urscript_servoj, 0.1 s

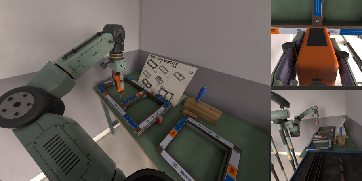R joints -83 112 68 91 -112 -111 14, 622 269 218, -2 3 -100, -49 -87 -1, 41. Torso joints 614. Base. Camera 238 29 507, 75 27 -61, 33 -94 0
servoj([-1.4507, 1.9525, 1.1934, 1.5815, -1.9628, -1.9457, 0.2441])
rq_move(167)
set_torso([0.614])
set_base([0.000, 0.000, 0.0000])

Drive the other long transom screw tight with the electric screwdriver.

servoj([-1.4536, 1.9417, 1.1968, 1.5942, -1.9563, -1.9391, 0.2407])
rq_move(187)
set_base([0.000, 0.000, 0.0001])
